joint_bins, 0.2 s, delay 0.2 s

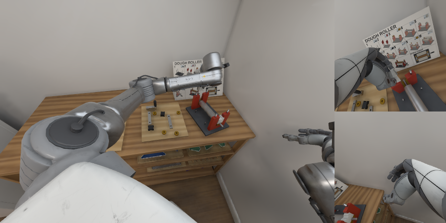R joints 27 35 -30 140 6 -101 111, 588 -187 307, 50 50 -71, 70 -71 -1, 50, tips 13 18 134, 25 84 135, 6 84 136, -11 84 132. L joints 58 38 -49 86 29 -98 102, 785 257 230, 13 -11 -99, -59 -80 1, 24, tips 15 -31 134, 25 -71 135, 7 -71 135, -12 -68 131. Torso joints 851. Base. Head 36 47. Camera 122 46 689, 55 40 -73, 59 -81 0

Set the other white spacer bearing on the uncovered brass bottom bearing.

128 128 128 128 128 128 128 122 128 128 128 128 128 128 128 128 128 128 128 128 126 124 126 121 125 133 131 22 128 128 128 128 128 128 128 128 128 128 128 128 128 128 128 128 128 128
